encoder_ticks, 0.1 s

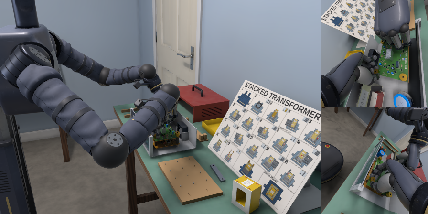R joints 45 39 -52 102 85 -77 -47, 459 -101 889, 0 -1 -100, -10 100 -1, 8, tips 12 33 124, 24 57 125, 7 56 125, -10 40 63, -21 39 57. L joints 48 25 -57 101 46 -70 13, 533 16 888, 0 1 -100, -68 73 1, 8, tips 17 -35 124, 24 -60 126, 6 -56 124, -10 -40 63, -21 -39 57. Torso joints 707. Base. Camera 244 -1077 1397, 22 90 -37, 97 -24 -2
2565,2489,1462,3212,3016,1171,1508,8,12,33,124,24,57,125,7,56,125,-10,40,63,-21,39,57,2596,2335,1397,3193,2574,1247,2190,8,17,-35,124,24,-60,126,6,-56,124,-10,-40,63,-21,-39,57,707,0,0,2048

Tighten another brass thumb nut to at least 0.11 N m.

2524,2523,1478,3288,2918,1247,1707,0,18,51,118,22,49,122,6,47,121,-10,40,61,-20,39,55,2649,2344,1376,3101,2823,1288,1836,0,16,-54,117,22,-46,121,6,-50,121,-10,-40,61,-20,-40,54,706,0,0,2048
